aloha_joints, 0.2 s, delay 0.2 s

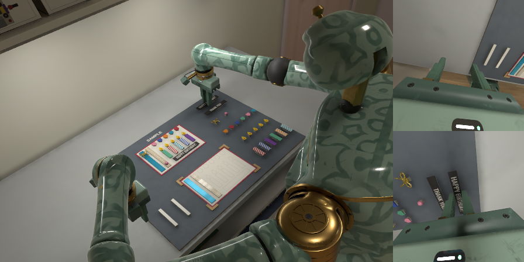R joints 74 26 -44 43 88 -116 -30, 636 -354 29, -1 -1 -100, 97 -26 -1, 16. L joints 96 53 -90 104 121 -106 69, 494 270 109, 0 0 -100, -26 -96 0, 60. Torso joints 286. Base. Camera 35 591 893, 43 -60 -67, -85 -51 -8
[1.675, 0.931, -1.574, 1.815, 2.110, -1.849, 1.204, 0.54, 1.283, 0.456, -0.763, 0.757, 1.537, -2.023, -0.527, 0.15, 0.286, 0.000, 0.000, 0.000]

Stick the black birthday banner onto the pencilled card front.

[1.675, 0.931, -1.574, 1.816, 2.109, -1.849, 1.204, 0.54, 1.240, 0.514, -0.752, 0.981, 1.662, -2.182, -0.317, 0.00, 0.286, 0.000, 0.000, 0.000]
